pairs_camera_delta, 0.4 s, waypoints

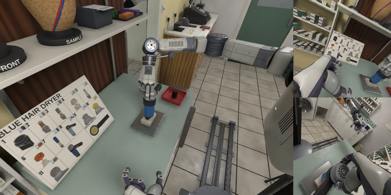R 17 -22 768, -2 76 65, -10 65 -76, 57, tips 14 12 124, 25 83 125, 6 84 125, -10 43 56, -22 42 51. L -11 220 446, 8 -17 98, 99 9 -6, 52, tips 15 -1 124, 15 -92 125, 6 -43 75, -10 -40 66, -22 -39 59. Base. Camera 688, 3 -77 -64

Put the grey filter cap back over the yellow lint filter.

R: position x=+2 y=+1 z=+1 rotation rx=-1.2 ry=+35.3 rz=+30.5 grip=-15 thumb thumb_x=+5 thumb_y=+52 thumb_z=-19 index index_x=-3 index_y=-27 index_z=-6 middle middle_x=-1 middle_y=-28 middle_z=-8 ring ring_x=+0 ring_y=-1 ring_z=+0 little little_x=+0 little_y=+0 little_z=+0 | L: position x=+0 y=+0 z=+0 grip=+1 thumb thumb_x=+0 thumb_y=+0 thumb_z=+0 middle middle_x=-1 middle_y=+0 middle_z=-1 ring ring_x=+0 ring_y=-1 ring_z=-1 little little_x=+0 little_y=+0 little_z=+0 | base forward=+0 left=+0 turn_left=+0.0
